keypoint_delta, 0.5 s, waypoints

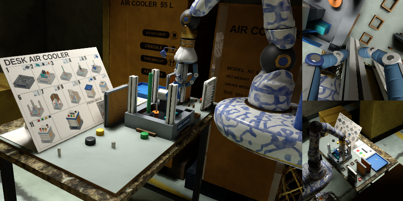R 147 273 1057, -1 100 2, 54 -1 84, 20, tips 0 -17 145, 19 10 146, -15 8 146. Base. Camera 437, 2 32 95, 100 -6 0

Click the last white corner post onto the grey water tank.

R525507439509501514495500490t500520489i472488482m528485480 B500500500
